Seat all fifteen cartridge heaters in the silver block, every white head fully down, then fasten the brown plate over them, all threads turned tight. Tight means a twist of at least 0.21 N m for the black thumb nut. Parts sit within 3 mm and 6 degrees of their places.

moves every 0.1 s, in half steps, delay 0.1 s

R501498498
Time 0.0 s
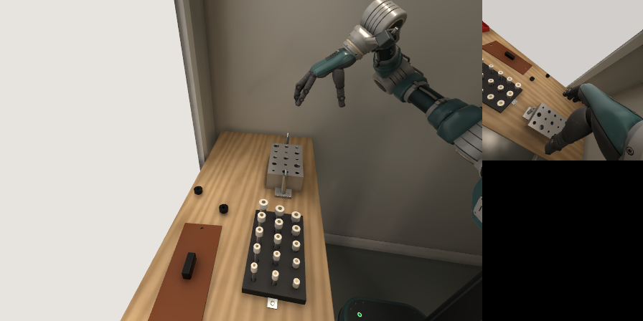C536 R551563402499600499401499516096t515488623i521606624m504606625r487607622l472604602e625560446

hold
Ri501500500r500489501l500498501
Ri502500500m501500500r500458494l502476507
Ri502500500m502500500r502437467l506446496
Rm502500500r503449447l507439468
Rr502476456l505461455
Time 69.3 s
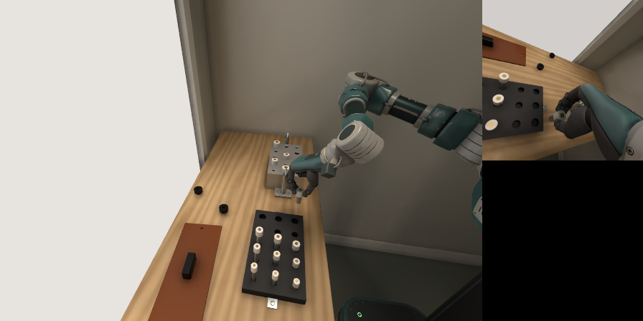C536 R537615371500600499426500567014t515531624i524559626m507562625r490542556l478542551e589565427

R521482598502510499500
R521482598500512500500
R522484600500512500500
R524484599502512499500
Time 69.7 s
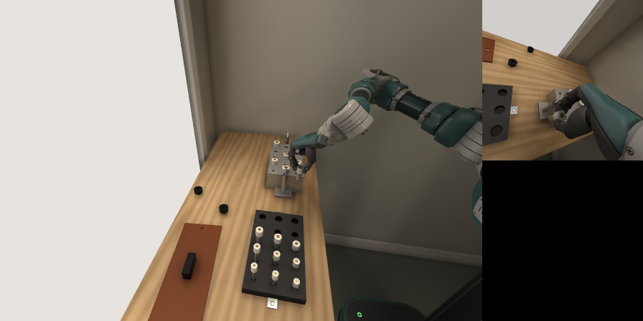C536 R542611396500600499432500574014t515531624i524559626m507562625r490542556l478542551e611567442

R524484599502512499500
R521484598500512500500t503517495m499491496r500501499
R521484598500510500500
R521488598502510499500
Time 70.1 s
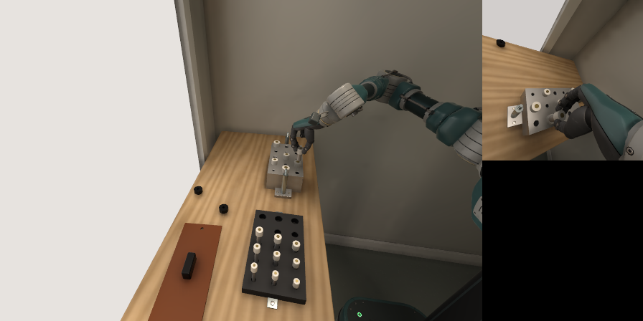C536 R546609415500600499438501578014t515531624i524559626m507561625r490543556l478542551e624569447

R520496592502510499500
R518508580500508500500
R515526554501508502500
R510540528502506501500
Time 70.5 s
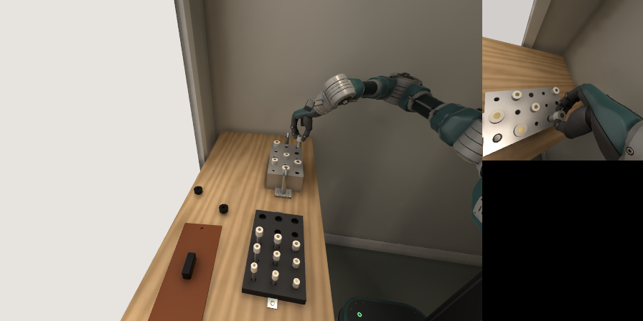C536 R550609435500600499443501582014t516530624i524559626m506561625r490543556l478542551e637573450

R503536510
R500524500
hold
R503502497
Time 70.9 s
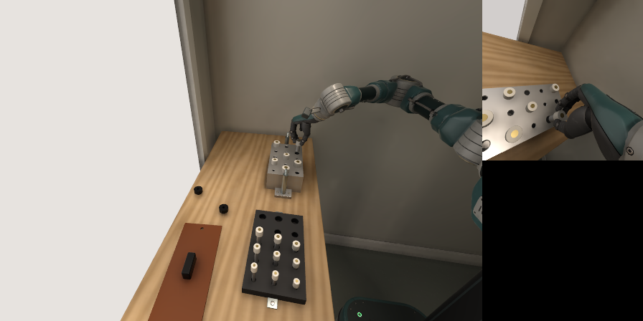C536 R550616437500600500445500583014t516530624i524559626m506561625r490543556l478542551e640575450

hold
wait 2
R501500496
R501504496
R501508498
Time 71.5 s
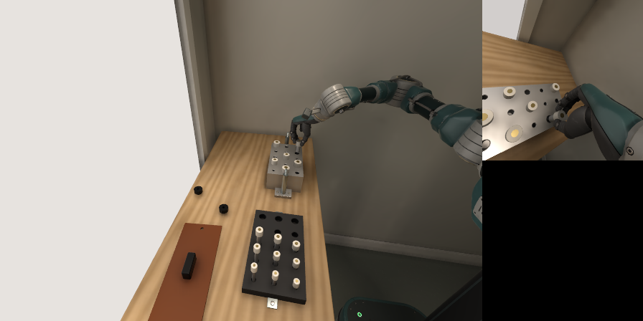C536 R551616437500600500445500583014t516530624i524559626m506561625r490543556l478542551e640575450

R502510499
R501510498
R501510498
R501510496
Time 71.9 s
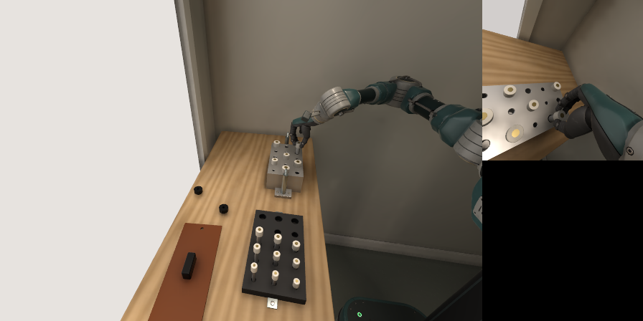C536 R550619437500600500445500583014t516530624i524559626m506561625r490543556l478542551e640575450

R501510498
R501508498
R501508498
R501510498
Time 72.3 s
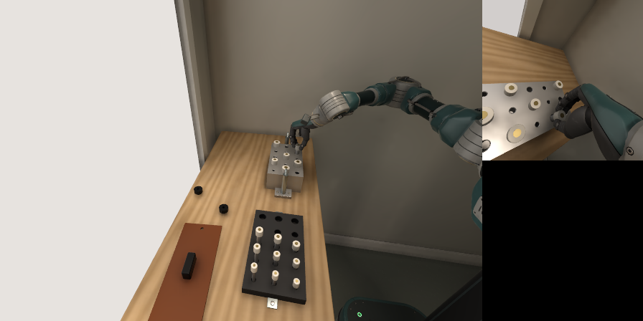C536 R550621437500600500445500583014t516530624i524559626m506561625r490543556l478542551e640576450

R501510498
R501510498
R501510498
R501510498e502496499
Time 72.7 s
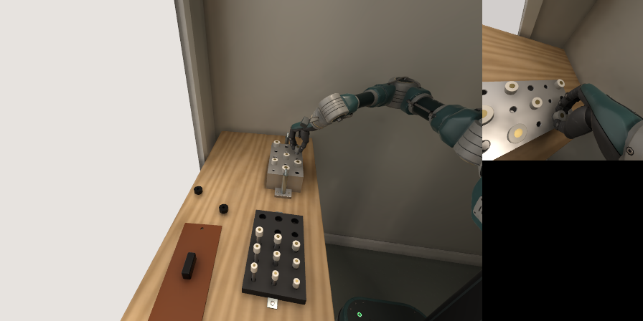C536 R550624437500600501445500583014t516530624i524559626m506561625r490543556l478542551e640576451

R501510498
R501506496
hold
hold
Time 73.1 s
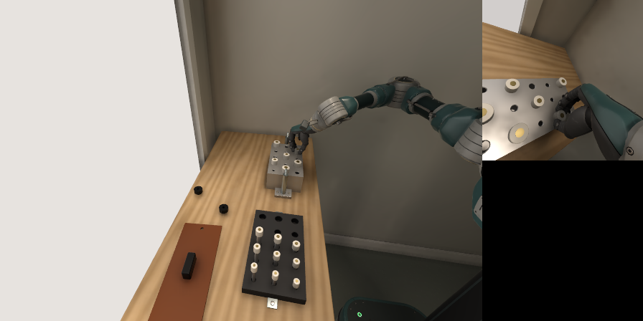C536 R550626437500600501445500584014t516531624i524559626m506561625r490543556l478542551e640576450

R501498498t501513496i498493497m500494497
R501496498t500504499i499498499m500498499
Rt500499500i500501500m500501500
R501492498t500499500i500501500m500501500
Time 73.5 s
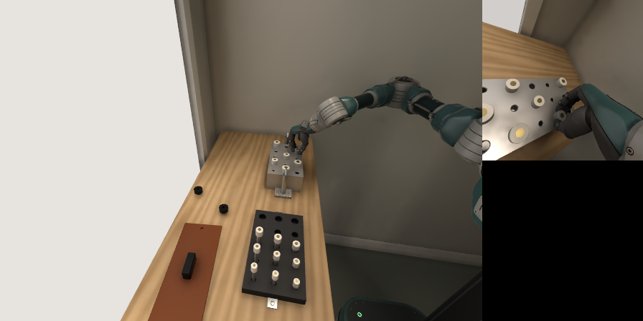C536 R550626437500600500445500583015t516530624i524559625m506562625r490543556l478542551e640576450

R501482498t500498500i500502500m500502500
R501468496t500498500i500502500m500502500
R495452483500498500500t500495500i500507500m500505500r500499501l500499501
R486442466500494500500t500494500i500510500m500507500r500499502
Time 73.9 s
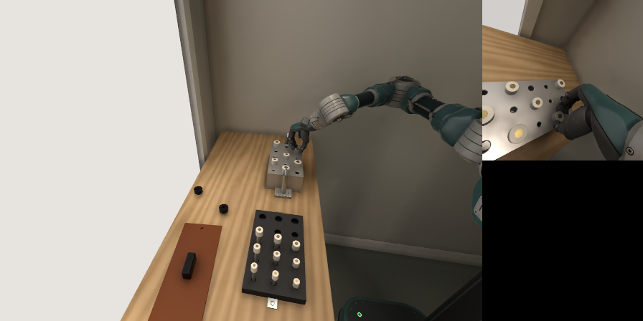C536 R550622437500600501445500583020t515528625i524562626m506564625r490543556l478542551e639575450

R472450437500492500500m500506500r500499505l501498505
R461468413500492500500t500498500r500499504l501499504e430474486
R455484400500490500500r500499506l501498504
R455492400500490500500r500499505l501499503
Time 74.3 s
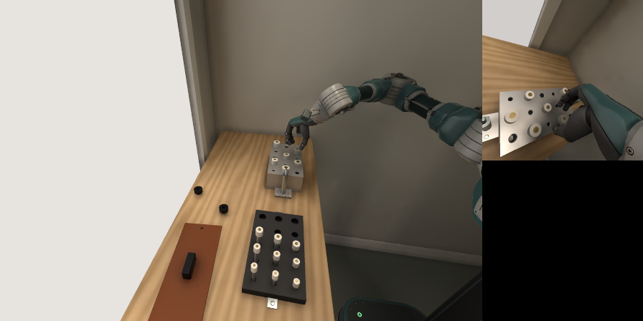C536 R544613425500600500441500580034t515522625i524571626m506571625r490542560l479540555e629571449

R457498400500490500500r500499505
R455498400500490500500r500500502l500500502
R455498398500490500500r500500501e418482459
R455498398500490500500l500500501
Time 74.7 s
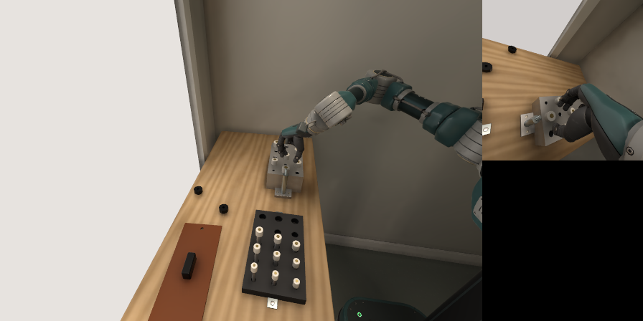C536 R534612403500600501435500576034t515522625i524572626m506571625r490540565l479539558e610567442

R455498398500488500500
R457500400498488501500
R457500400498488501500
R455498400501490502500
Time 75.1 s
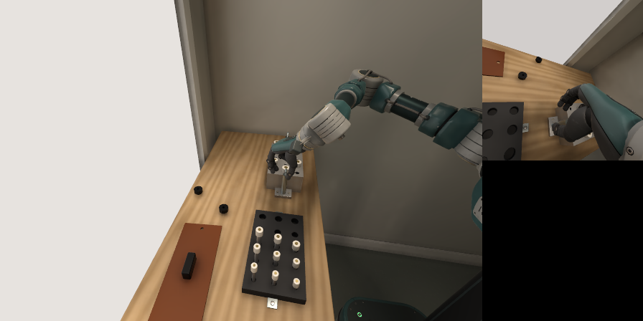C536 R524612382501600500429500570034t515522625i524572626m506571625r490540566l479538559e592564430

R455498398501490502500
R455500398500490500500
R458506402500490500500
R460512407499492502500
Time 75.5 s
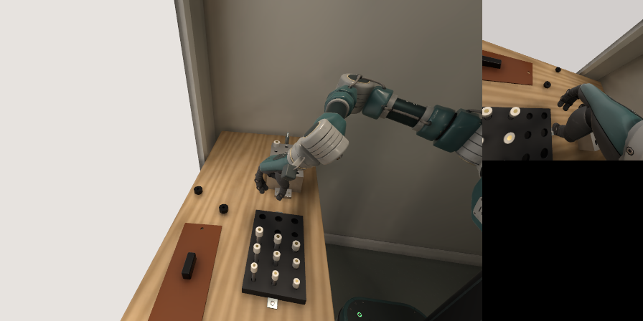C536 R514612360501600500423500564034t515522625i524572626m506571625r490540566l479538559e577564414

R469526428499492502500
R480536452501494502500
R491534475501496502500
R497524490
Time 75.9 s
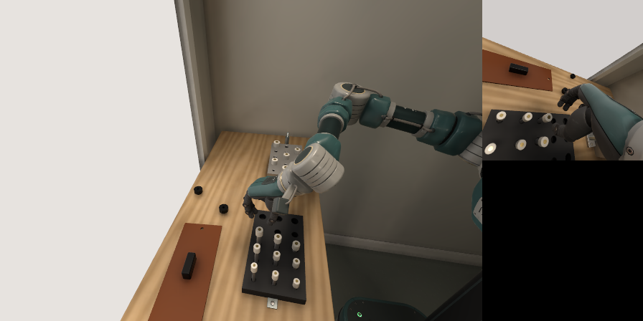C536 R506617345500600500420500560034t515522625i524572626m506571625r490540566l479538559e570566401

R501512498
hold
hold
hold
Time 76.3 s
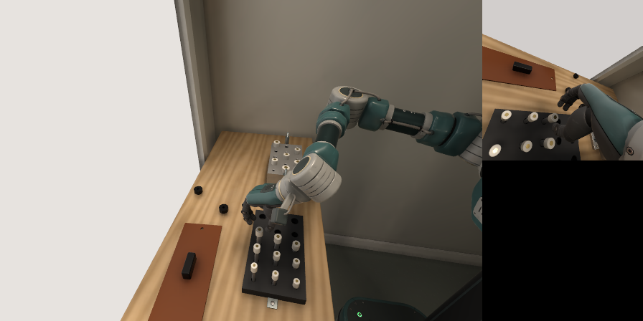C536 R506621344500600500419500559034t515522625i524572626m506571625r490540566l479538559e569568400

hold
R503506497t500506500i500494500m500495500
R503514495
R503522495t500506500i500494500m500495500
R503526495t500505500i500494500m500495500
R503522497t500505500i500494500m500495500
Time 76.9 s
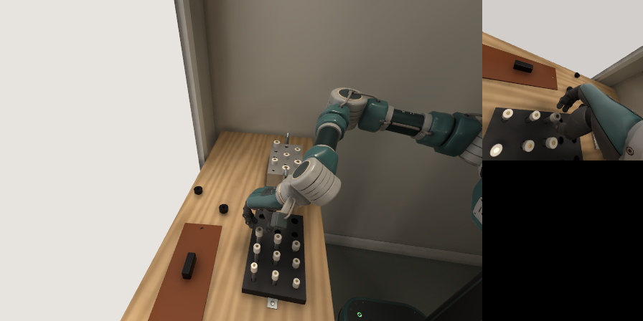C536 R506624343500600500419500559022t515528625i524565626m506566625r490540566l479538559e569570400

R501514498t500504500i500494500m500495500
R501506498t500505500i500493500m500495500
Rt500501500i499498500m500499500
Rt500508497i499497498m500498498l500501500
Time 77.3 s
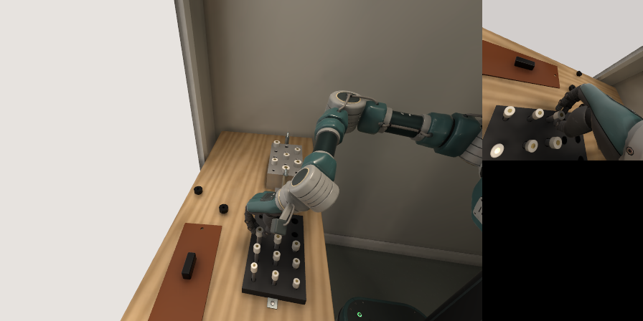C536 R506627343500600500420500559014t515531625i525559626m506561626r490540566l479538559e568571399

R502502499t501514495i498495497m500495497r500500497l500501498
Rt501515495i499494497l501500497
Rt501510497i499494498l501501497
Rr500500497l501501498
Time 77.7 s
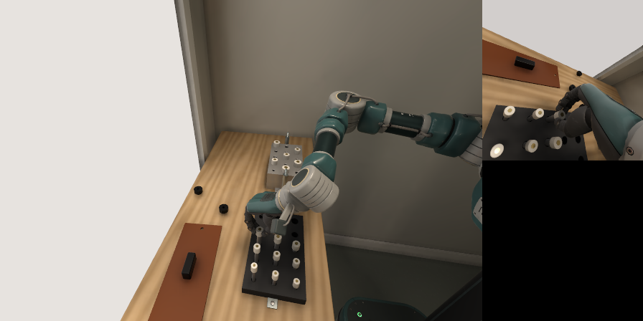C536 R506627343500600500419500559012t515533624i524559625m507561625r490540563l479539557e569571400

Rl500500498
Rr500500497l500500498
hold
Rr500500497l500501498
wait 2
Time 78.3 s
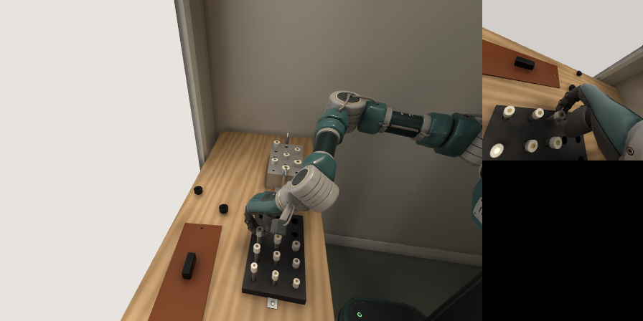C536 R506627343500600500419500559012t515533624i524559625m507561625r491540559l479540553e569571400

Rr499501498l500501498
R501494498
R501484498
R502470499r500502499
R502454501
